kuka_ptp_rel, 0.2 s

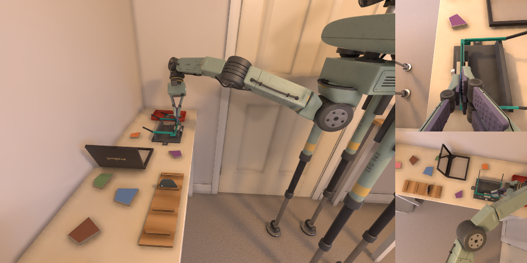R joints 14 111 116 52 78 114 -136, 764 -264 96, 3 59 -80, 98 -15 -8, 1. Torso joints 547. Base. Camera 773 536 440, -12 -87 -48, -99 12 3

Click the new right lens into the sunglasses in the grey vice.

PTP_REL {A1 -0.10, A2 -0.56, A3 0.16, A4 0.31, A5 0.14, A6 -0.56, A7 -0.39}
GRIP(0.0)
